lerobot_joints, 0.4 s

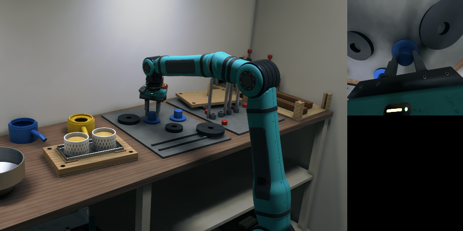R joints -19 11 93 0 76 61, 723 232 46, 0 0 -100, 66 75 0, 38. Base. Camera -971 903 749, 85 -39 -36, -40 -92 6
{"j1.pos": -19.2, "j2.pos": 10.6, "j3.pos": 92.8, "j4.pos": 0.1, "j5.pos": 76.2, "j6.pos": 60.5, "grip.pos": 35, "forward.pos": 0.0, "left.pos": 0.0, "turn_left.pos": 0.0}

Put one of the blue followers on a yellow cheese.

{"j1.pos": -23.6, "j2.pos": 9.0, "j3.pos": 89.7, "j4.pos": -0.1, "j5.pos": 80.9, "j6.pos": 64.8, "grip.pos": 30, "forward.pos": 0.0, "left.pos": -0.1, "turn_left.pos": 0.0}
